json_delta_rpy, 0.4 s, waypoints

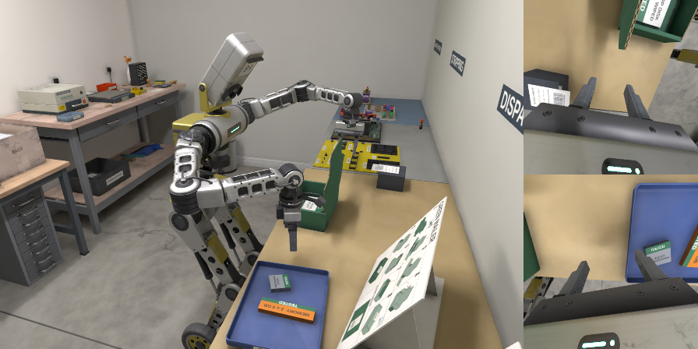R 446 -318 910, 4 1 -100, 35 -94 0, 82. L 513 234 1003, -2 -10 -99, -100 1 2, 50. Base. Camera 700 -1183 1538, -34 84 -42, 93 37 -2

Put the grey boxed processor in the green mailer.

{"right": {"position": {"x": 0.0, "y": -117.5, "z": -30.4}, "rotation": {"roll": -0.8, "pitch": 2.5, "yaw": 7.1}, "grip": 0.67}, "left": {"position": {"x": 0.1, "y": 0.0, "z": -0.1}}, "base": {"forward": 0.3, "left": -0.1, "turn_left": 0.0}}
